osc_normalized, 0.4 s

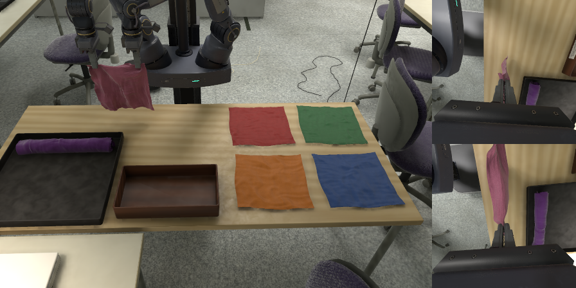R 369 -327 273, 0 1 -100, 100 0 0, 2. L 369 -161 272, 0 0 -100, 100 0 0, 2. Base. Camera 1567 88 927, -74 4 -67, 4 100 1

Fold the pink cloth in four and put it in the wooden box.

[0.000, 0.000, 0.000, 0.000, 0.000, 0.000, 0.98, 0.000, 0.000, 0.000, 0.000, 0.000, 0.000, 0.96, 0.000, 0.000, 0.000]
